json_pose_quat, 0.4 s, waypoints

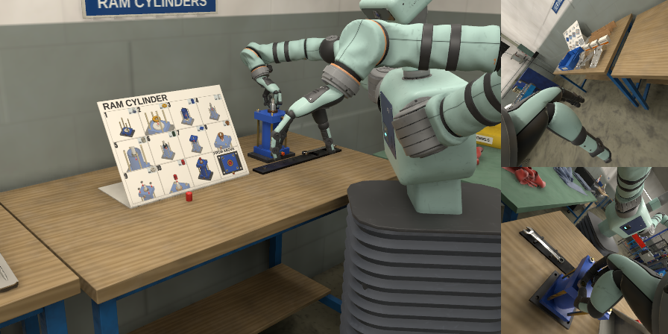R 424 -517 157, 0 0 -100, -68 73 0, 2, tips 12 28 90, 15 50 92, 5 36 55. L 328 437 308, 0 0 -100, -94 -35 0, 81, tips 13 10 103, 18 -89 104, 3 -90 105. Base. Camera 346 1295 576, 8 -94 -33, -100 -9 1
{"right": {"position": [0.424, -0.517, 0.157], "rotation": [0.001, -0.365, 0.931, -0.001], "gripper": 0.002, "thumb": [0.012, 0.028, 0.090], "index": [0.015, 0.050, 0.092], "middle": [0.005, 0.036, 0.055]}, "left": {"position": [0.328, 0.437, 0.308], "rotation": [0.001, -0.821, 0.571, 0.000], "gripper": 0.081, "thumb": [0.013, 0.010, 0.103], "index": [0.018, -0.089, 0.104], "middle": [0.003, -0.090, 0.105]}, "base": [0.000, 0.000, 0.000]}

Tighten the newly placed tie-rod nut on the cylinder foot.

{"right": {"position": [0.422, -0.518, 0.156], "rotation": [0.000, -0.618, 0.786, 0.001], "gripper": 0.010, "thumb": [0.013, 0.022, 0.090], "index": [0.015, 0.057, 0.091]}, "left": {"position": [0.328, 0.436, 0.309], "rotation": [0.000, -0.818, 0.575, 0.000]}}
